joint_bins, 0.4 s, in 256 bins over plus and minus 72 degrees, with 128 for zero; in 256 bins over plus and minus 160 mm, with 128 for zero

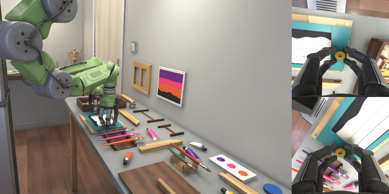R joints -34 -46 75 70 43 -123 34, 331 -30 38, 0 0 -100, 74 68 0, 17, tips 18 -16 147, 18 17 147, -18 17 147, -18 -17 147. L joints -3 -43 53 97 50 -135 -32, 330 187 39, 0 0 -100, -8 100 0, 17, tips 19 16 147, 18 -17 147, -18 -17 146, -18 17 147. Torso joints 736. Base. Camera 4 -924 419, 49 84 -25, 87 -49 7

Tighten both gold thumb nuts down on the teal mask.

128 134 119 135 132 121 46 35 128 128 128 128 128 128 128 128 128 128 128 128 128 119 143 118 123 136 208 34 128 128 128 128 128 128 128 128 128 128 128 128 128 128 128 128
